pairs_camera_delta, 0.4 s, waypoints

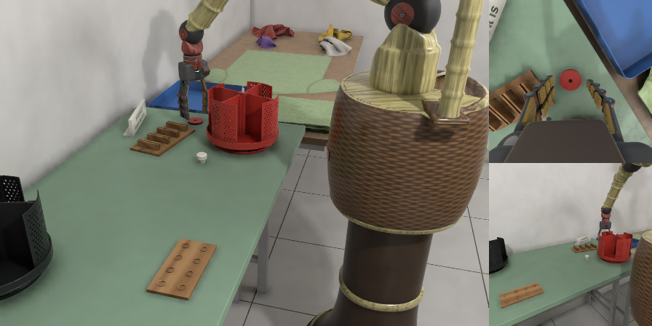R -177 -187 1777, 0 89 46, 78 -29 56, 72. Base. Camera 699, 1 -89 -46

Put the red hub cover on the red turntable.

position x=+0 y=+10 z=+6 rotation rx=+0.0 ry=-0.2 rz=+0.4 grip=-26 | base forward=+0 left=+0 turn_left=+0.0
